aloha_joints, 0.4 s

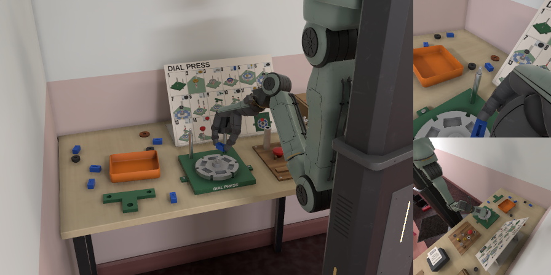R joints 14 -6 139 33 -100 -2, 462 64 883, -7 37 -92, 98 20 1, 16, tips 19 31 148, 20 79 150, 8 53 76, -13 51 68. Torso joints 578. Base. Camera -611 769 1588, 76 -46 -47, -52 -85 -1
[0.236, -0.107, 2.429, 0.574, -1.747, -0.037, 0.14, 0.019, 0.031, 0.148, 0.020, 0.079, 0.150, 0.008, 0.053, 0.076, -0.013, 0.051, 0.068, 0.578, 0.000, 0.000, 0.000]

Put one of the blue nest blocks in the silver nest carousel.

[0.307, -0.106, 2.378, 0.631, -1.768, -0.152, 0.00, 0.020, 0.048, 0.145, 0.023, 0.063, 0.146, 0.008, 0.053, 0.076, -0.013, 0.051, 0.068, 0.578, 0.000, 0.000, 0.000]
